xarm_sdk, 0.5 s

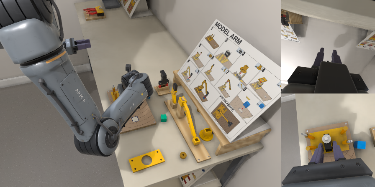R 298 36 44, -1 50 -86, 100 2 0, 32. L 177 434 111, 100 0 0, 0 100 -1, 29. Base. Camera 140 -680 793, 21 67 -71, 95 -30 1
right.set_servo_cartesian([297.7, 36.4, 44.0, -179.8, -30.2, 90.8])
right.set_gripper_position(289)
left.set_servo_cartesian([177.1, 434.2, 111.0, -74.4, 89.5, -74.5])
left.set_gripper_position(261)
base.move(0.0, 0.0, 0.0)

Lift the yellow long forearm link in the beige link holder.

right.set_servo_cartesian([299.9, 8.2, 84.1, -179.6, -29.5, 89.2])
left.set_servo_cartesian([176.9, 420.5, 118.1, -115.0, 80.1, -118.1])
